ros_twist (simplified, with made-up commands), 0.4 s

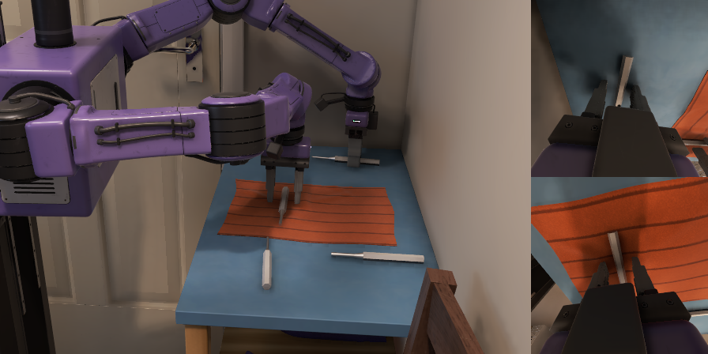R 448 103 801, -1 0 -100, 100 -10 -1, 44. L 621 330 793, 0 0 -100, -19 -98 0, 44. Base. Camera 402 -1087 1377, 1 91 -41, 100 0 2

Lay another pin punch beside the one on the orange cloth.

right_twist: {linear: {x: -0.019, y: -0.133, z: 0.095}, angular: {x: -0.02, y: 0.00, z: 0.06}}
right_gripper: {position: 0.044}
left_twist: {linear: {x: 0.000, y: 0.000, z: 0.000}, angular: {x: 0.00, y: 0.00, z: 0.00}}
left_gripper: {position: 0.044}
cmd_vel: {linear: {x: 0.000, y: 0.000}, angular: {z: 0.000}}
